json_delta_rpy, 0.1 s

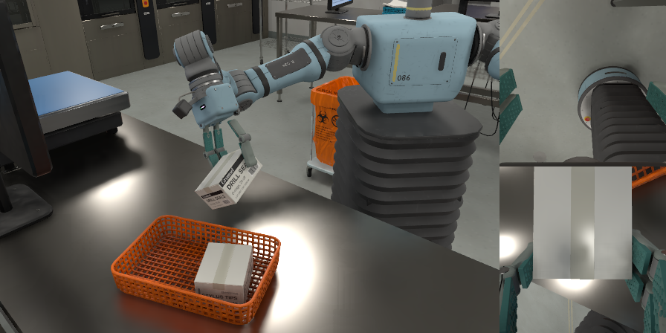R 437 -476 156, 45 31 -84, -59 -60 -54, 77. L 552 212 0, 0 0 -100, 0 -100 0, 120. Camera 1148 -455 529, -88 1 -47, 3 100 -3

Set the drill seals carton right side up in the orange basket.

{"right": {"position": {"x": 3.3, "y": -7.7, "z": -1.1}, "rotation": {"roll": -3.0, "pitch": -0.8, "yaw": 2.0}, "grip": 0.57}}
